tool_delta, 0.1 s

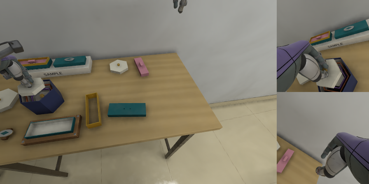R 134 130 477, 0 100 1, -16 -1 99, 15, tips 15 26 124, 15 67 125, 6 44 74, -10 40 66. L -386 301 286, 0 100 0, 61 0 -79, 4, tips 14 -36 124, 23 -55 125, 6 -56 125, -10 -43 56. Base. Camera 1283, 0 78 63, 100 0 0

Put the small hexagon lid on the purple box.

R500500500500500500499t500500500i500500500m500500500r500500500 L501500503500500500496t501487496i499507498m500506497r500500500 B500500500
